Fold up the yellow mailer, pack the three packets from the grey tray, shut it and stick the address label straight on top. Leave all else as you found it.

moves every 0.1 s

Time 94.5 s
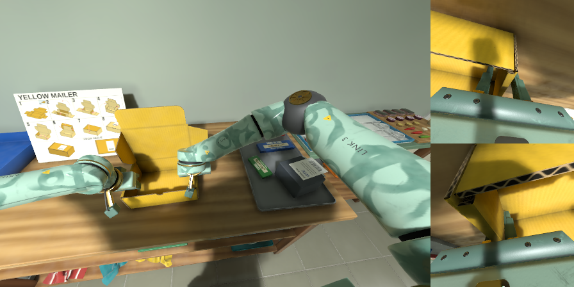C542 R480624345493590543401500483009e547538324 L422619326492592539402500482037e377544259 E487542

hold
R500503500500500500527 L500499500501501499482
L500500500
L500500500500500500500
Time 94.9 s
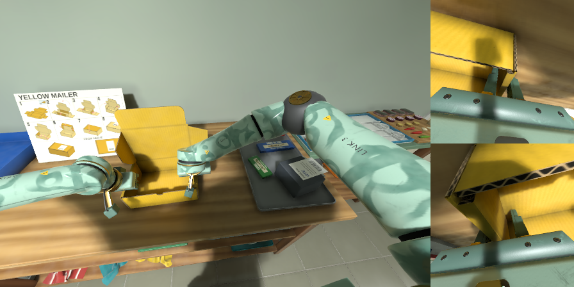C542 R480624345493590543401500483036e547538324 L423619326494591540401501483019e376545258 E487542

hold
R502497497 L500500500500500500481
R503480489
R503463482
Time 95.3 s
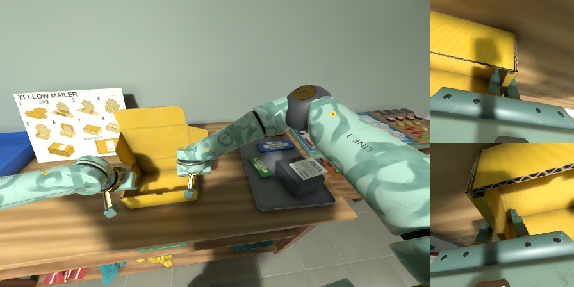C542 R480618342492590543401500483036e548535324 L423619326493591540401500483009e376545258 E487542

R504454479
R508455484499500502495
R515458495496499505500
R523463508492498507493
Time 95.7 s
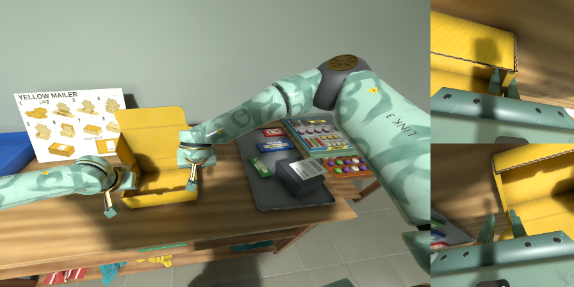C542 R485600338488591539402494482024e556523324 L423619326493591540401500483009e376545258 E487542

R528471519490498509500
R530477526489498511492
R531480529488497512500
R528482531487497512493
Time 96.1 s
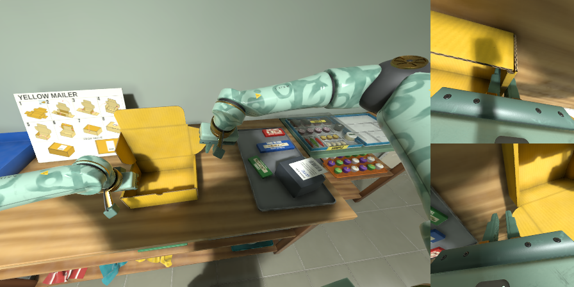C542 R497591349472593523405476481007e579523322 L422619326493591540401500483009e376545258 E487542

R519484536487497513500
R506488541487497513492
R491494542487497513500
R484498535489497511500
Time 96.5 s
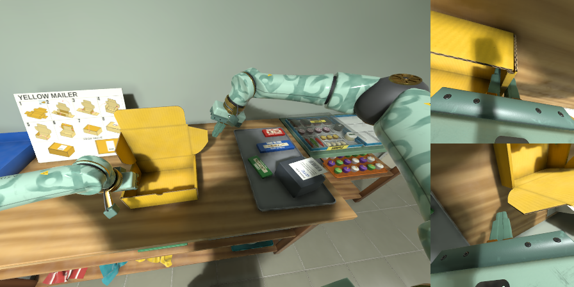C542 R497587365455589503412456484000e583530322 L422619326493591540401500483009e376545258 E487542

R489500519
hold
hold
hold
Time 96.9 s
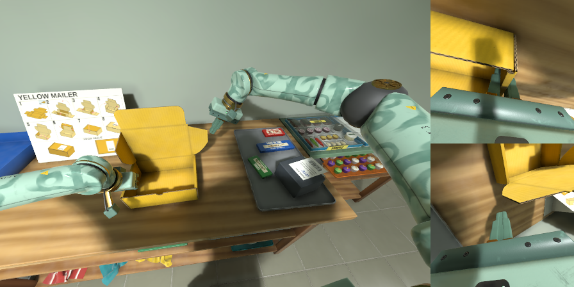C542 R495587368452588500413453484000e579533323 L422619326493591540401500483009e376545258 E487542

R500500500
R499500500
R491503496
R481508490
R487507478502502500500
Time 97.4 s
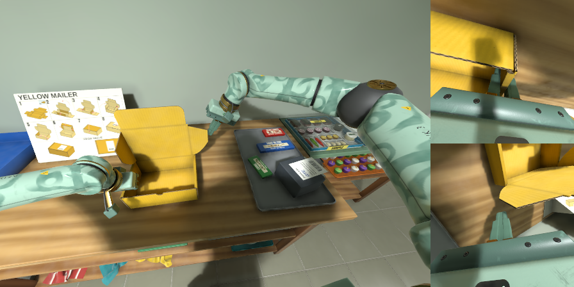C542 R492588367452588500413453484000e576533324 L422619326493591540401500483009e376545258 E487542

R501503467505503501500
R506499463508504501500
R500499465509505500500
R491500470511505498500
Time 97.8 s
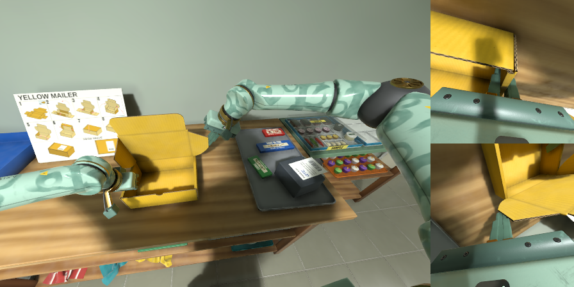C542 R492589355452587510413454485000e585531321 L422619326494591540401500484009e376545258 E487542

R484500474512506498500
R477499480513506497500
R472499486514506496500
R469499493514505493500
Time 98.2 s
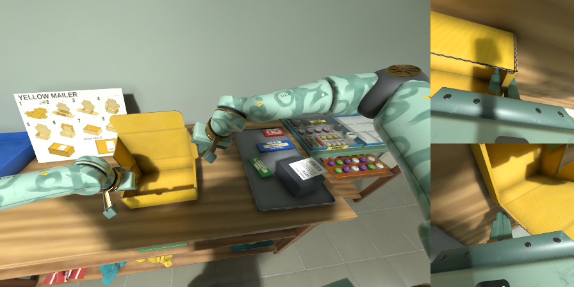C542 R484589345458585533409461484000e578526323 L422619326493591540401500483009e376545258 E487542

R469500498514505492500
R475500503513504492500 L501500500500500500500
R482500505511503493500
R487500506509502493500
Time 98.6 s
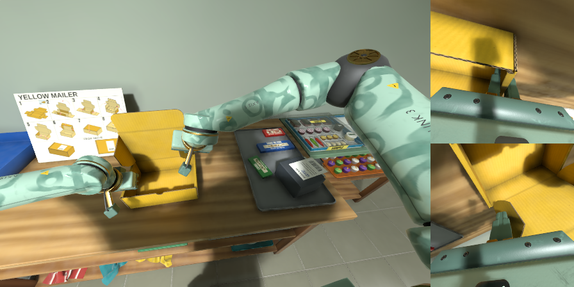C542 R474589345469581550405473483000e560520323 L422619326493591540402500482009e376545258 E487542

R487500507508502493500
R485500510509502492500
R482500514512502489500
R483500516512501488500
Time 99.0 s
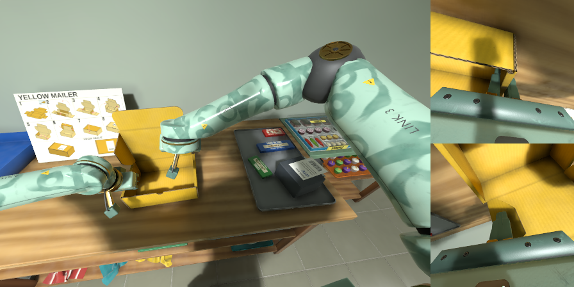C542 R468589349479576562402487483000e545518321 L422619326492591540402500481009e376545258 E487542

R485499517511501489500
R491499513507501493500
hold
R504499495498500502500
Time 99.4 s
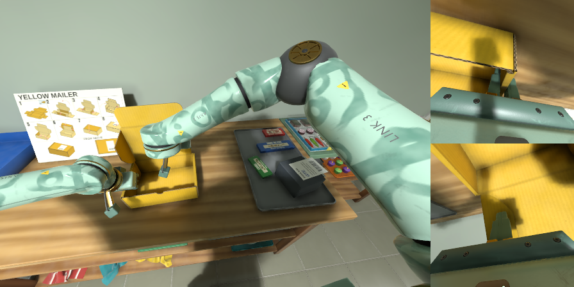C542 R464589354488571570401499483000e536517318 L422619326493591540402500481009e377545258 E487542

R509499487493499507500
R515499484489499511500
R519500485487498513500
R522500486485498513500
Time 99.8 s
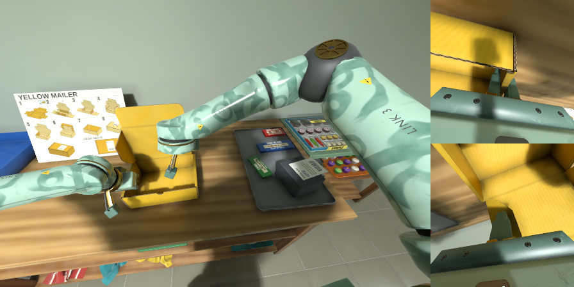C542 R469589348477577559403484483000e549518322 L422619326493591540402500482009e376545258 E487542

R522500487485498512500
R515500491490498508500
R507500495
hold
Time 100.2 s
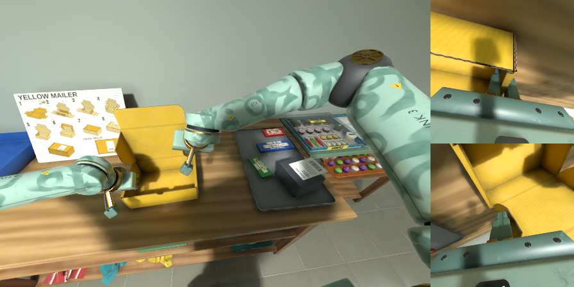C542 R476589344466582547406471483000e563521323 L422619326493591540402500482009e376545258 E487542

R500500499499500500500
R500500500
hold
hold
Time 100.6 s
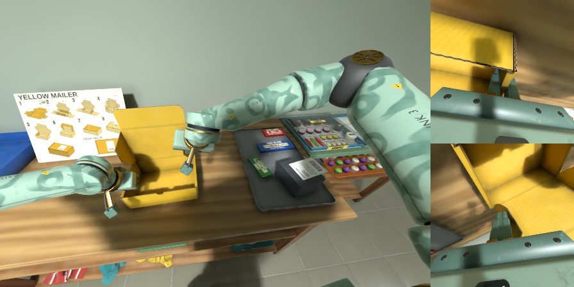C542 R476589344466582546406471484000e563521323 L422619326493591540402500482009e376545258 E487542

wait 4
L500500500500500500500
hold
hold
hold
R520500491496499503500 L500500499500500500527
R540500480491497506500 L501496498
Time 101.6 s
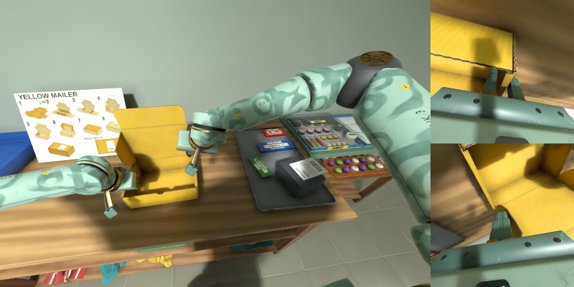C542 R481589342464583543407468484000e567521323 L423619326493591540402500482034e377545258 E487542

R548500469491497506500 L503479491
R543500463494499504510 L502460483
R542500468495505501507 L494452478
R544502482494511499514 L484454479498500500500
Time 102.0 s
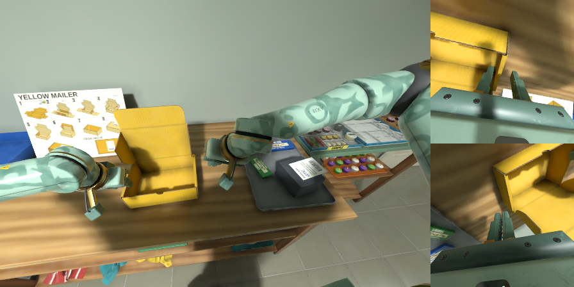C542 R499589330461585536408462490006e589523319 L422603320493591540402500482036e373539253 E487542

R546504506492517499500 L470464484497500500500
R545504526491521499508 L457474488496500499504
R544504535490522499500 L449480490496500499500
R543503537490522499508 L451483490496500500500
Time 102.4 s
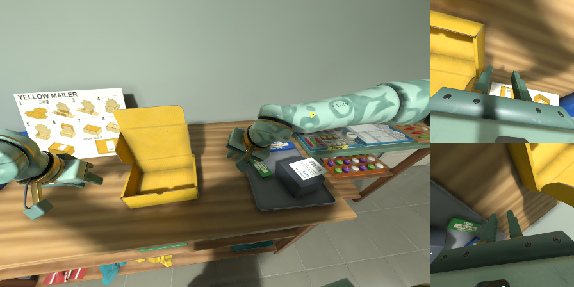C542 R517591340472590534409464521030e602525313 L404592314494593535402501483040e368535237 E487542

R544504538489523498500 L469489494497500500500
R544504538490524498509 L489496498
R543504538490523499500
R542504538490523499509
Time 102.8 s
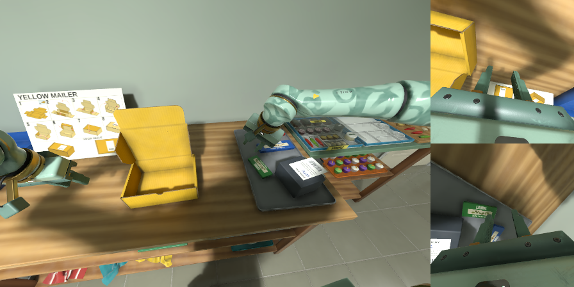C542 R535593357484595527421471555048e607527309 L399591313495594533402500483040e367535231 E487542

R542503537490523499500e498497501
R542503537491523498508e494498504
R542503538491522498500e491502507
R542504537490522499509e486503510 Le500497501
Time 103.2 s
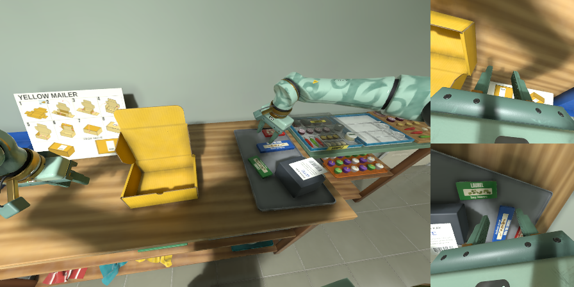C542 R552594373494598516443483581065e605527311 L399591313494594533402500483040e367534232 E487542

R543505536490523499500
R543506535491523498508
R544513530491522498500
R543517524491521498500
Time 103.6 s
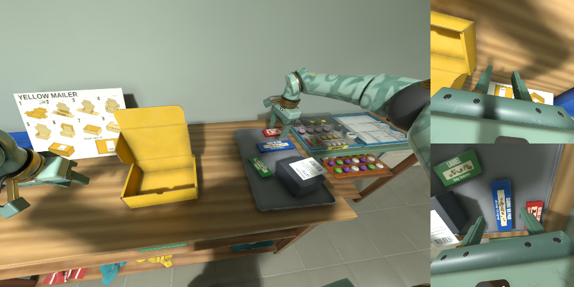C542 R570598387499600503473497596073e596530317 L399591313494594534402500482040e367534232 E487542

R528512514494514499500
R510504505 L500499499
R501500500
hold
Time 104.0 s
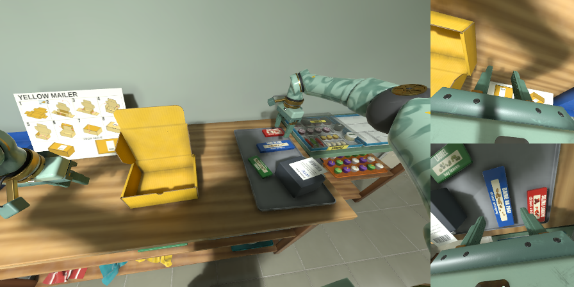C542 R575601390499600500481500598073e590533320 L399591313494594534402500482040e367534232 E487542

hold
hold
R499518498500500499503
R499536497500501500500
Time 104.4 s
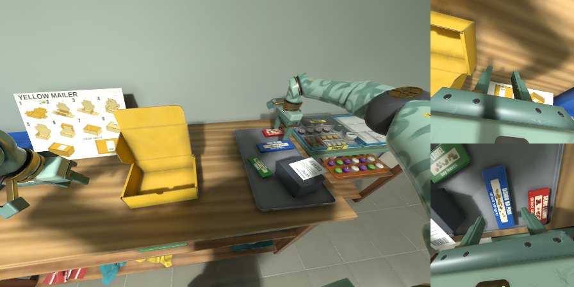C542 R575606389500600500481500598076e590535320 L399591313494594534402500482040e367534232 E487542

R499546498500501500500
R500544499
R499533499
R500520500
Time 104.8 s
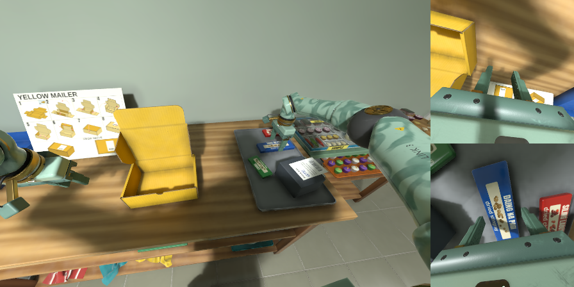C542 R574622389500600500482500598076e588545321 L399591313494594533402500482040e367534231 E487542

R500511500
R500507500
R500503500
hold
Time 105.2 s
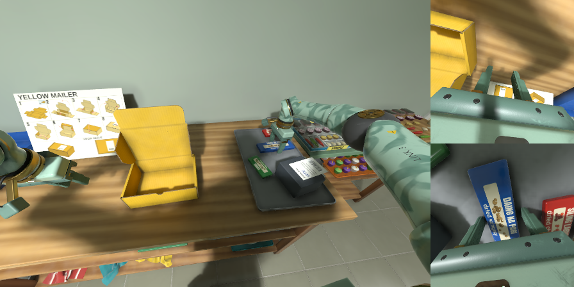C542 R574625389500600500482500598076e586547321 L399591313494594533402500482040e367534231 E487542

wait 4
R501499499
hold
hold
R500499500
hold
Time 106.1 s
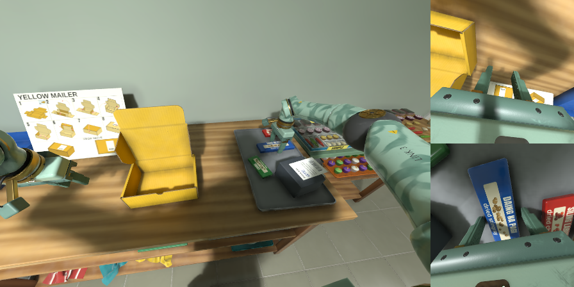C542 R575624389500600500482500598076e586547321 L399591313494594533402500482040e367534231 E487542

R500499500500500500497
hold
hold
R500500499500500500497
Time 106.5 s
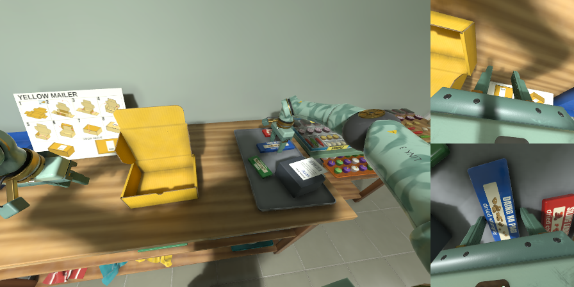C542 R575624389500600500482500598070e586547321 L399591313494594533402500482040e367534231 E487542

hold
R500499499500500500497
hold
R500499500501500500497
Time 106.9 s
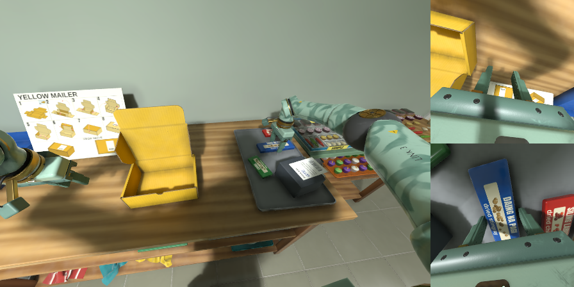C542 R574624389500600500482500598064e586547321 L399591313494594533402500482040e367534231 E487542

hold
R500500500500500500497
hold
R500500499500500500497
